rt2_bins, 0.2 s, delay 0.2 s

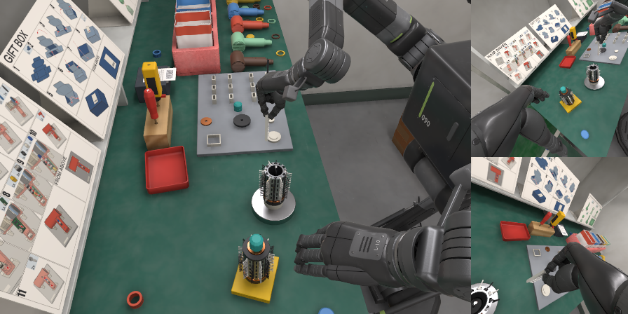R 469 -112 238, 6 -7 -100, 68 -73 9, 0, tips 15 39 124, 17 52 126, 7 45 62, -10 43 56, -22 42 51. L 466 339 333, -11 -15 -98, -80 60 0, 96, tips 15 12 123, 21 -106 124, 4 -106 125, -13 -107 122, -28 -104 102. Base. Camera 654 557 840, -10 -67 -74, -98 18 -3

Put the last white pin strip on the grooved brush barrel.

0 124 150 132 127 128 121 255 130 128 127 128 128 128 128 128 128 128 128 128 128 128 128 128 128 128 128 128 128 0 128 128 128 128 128 128 128 128 128 128 128 128 128 128 128 128 128 128
